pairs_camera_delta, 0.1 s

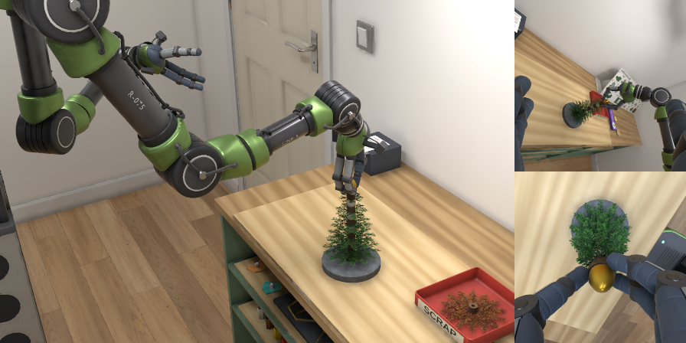R 212 30 1548, 5 88 47, -56 42 -72, 18, tips 0 -19 145, 12 15 147, -12 18 147. L -149 -256 1708, 98 21 -6, 3 -38 -92, 126, tips 0 75 145, 12 -74 147, -12 -74 147. Base. Camera 1005, -6 -88 -48

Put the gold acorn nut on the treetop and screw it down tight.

R: position x=+0 y=+0 z=+2 rotation rx=-1.9 ry=-26.3 rz=-14.2 grip=+5 thumb thumb_x=+0 thumb_y=-3 thumb_z=+0 index index_x=+0 index_y=+3 index_z=+0 middle middle_x=+0 middle_y=+4 middle_z=+0 | L: position x=+0 y=+0 z=+0 | base forward=+0 left=+0 turn_left=+0.0
